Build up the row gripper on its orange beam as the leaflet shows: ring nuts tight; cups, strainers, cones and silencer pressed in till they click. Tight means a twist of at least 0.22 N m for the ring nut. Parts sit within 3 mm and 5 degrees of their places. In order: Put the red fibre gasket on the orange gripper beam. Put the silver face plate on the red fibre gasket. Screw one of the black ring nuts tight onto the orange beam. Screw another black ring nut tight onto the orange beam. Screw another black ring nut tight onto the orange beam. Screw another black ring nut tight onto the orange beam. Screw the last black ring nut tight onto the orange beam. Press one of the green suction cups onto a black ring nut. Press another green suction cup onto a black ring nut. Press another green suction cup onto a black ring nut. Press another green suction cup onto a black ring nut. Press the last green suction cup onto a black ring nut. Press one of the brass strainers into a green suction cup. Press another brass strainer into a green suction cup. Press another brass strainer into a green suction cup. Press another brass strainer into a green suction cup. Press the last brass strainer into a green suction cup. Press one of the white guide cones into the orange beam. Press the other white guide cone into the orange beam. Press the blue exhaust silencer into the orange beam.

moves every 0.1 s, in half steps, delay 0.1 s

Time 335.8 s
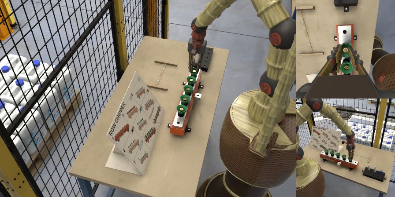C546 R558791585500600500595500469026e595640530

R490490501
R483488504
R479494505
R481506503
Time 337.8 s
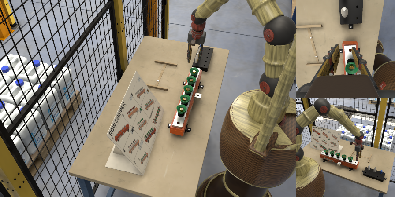C546 R560792607499600499595500468040e595646541

R530512587
R528512577
R523510564
R517506551
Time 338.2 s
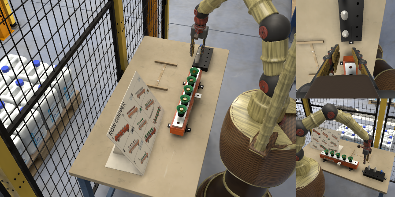C546 R566796625499600499595500468040e597653553

R515504540
R510502530502500498500
R507500521
R505498511
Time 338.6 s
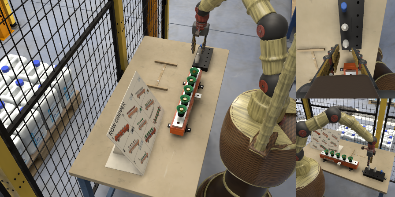C546 R569797634500600499595500469040e597658559

hold
hold
hold
hold
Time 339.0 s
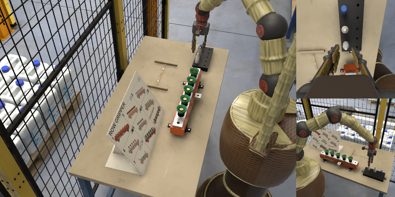C546 R570798635500600500595500468040e598659560

hold
hold
R499496496
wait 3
R502510498
